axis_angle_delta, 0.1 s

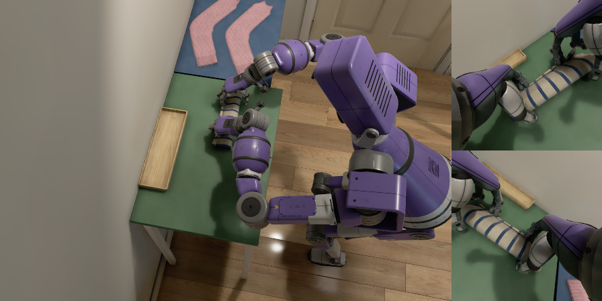R 539 -211 30, -2 10 -99, 99 15 0, 64, tips 15 8 125, 24 87 126, 7 87 125, -10 40 66. L 536 -81 27, -1 -10 -99, -100 9 0, 65, tips 15 -7 124, 24 -88 126, 6 -87 125, -10 -40 66. Base. Camera 366 634 1402, 11 -42 -90, -98 -21 -2

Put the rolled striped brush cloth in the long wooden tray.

right position: 0.4 0.0 -1.1; rotation: 0.20 -0.86 -0.47 0.1; gripper: 6.6; thumb: 0.0 -0.1 0.0; index: 0.0 0.1 0.0; middle: 0.0 0.1 0.0; ring: 0.0 0.0 0.0
left position: 0.2 -0.1 -0.9; rotation: -0.25 -0.94 -0.24 0.1; gripper: 6.5; thumb: 0.0 0.0 0.0; index: 0.0 0.0 0.0; middle: 0.0 0.0 0.0; ring: 0.0 0.0 0.0
base: 0.0 0.0 0.0
